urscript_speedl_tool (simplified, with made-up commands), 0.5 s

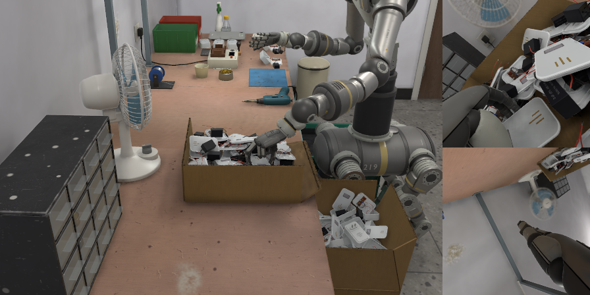R 137 552 2044, -88 -36 31, -38 13 -92, 25, tips 47 87 62, 23 122 80, 4 129 86, -15 122 82, -33 103 72. L 115 722 1231, -16 98 -10, 97 17 18, 53, tips 12 -8 104, 20 -74 105, 5 -75 105, -8 -36 47, -18 -35 42. Camera 1533, 0 48 88, 100 1 0

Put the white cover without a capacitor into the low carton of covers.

right: speedl(in_tool([0.000, 0.000, 0.000, 0.00, 0.00, 0.00]), a=5)
right: rq_move(176)
right: set_thumb([0.000, 0.000, 0.000])
right: set_index([0.000, 0.000, 0.000])
right: set_middle([0.000, 0.000, 0.000])
right: set_ring([0.000, 0.000, 0.000])
right: set_little([0.000, 0.000, 0.000])
left: speedl(in_tool([0.002, -0.004, 0.003, 0.00, 0.00, 0.00]), a=5)
left: rq_move(77)
left: set_thumb([0.000, 0.026, 0.002])
left: set_index([0.001, -0.014, 0.000])
left: set_middle([0.000, -0.012, 0.001])
left: set_ring([0.000, 0.000, 0.000])
left: set_little([0.000, 0.000, 0.000])
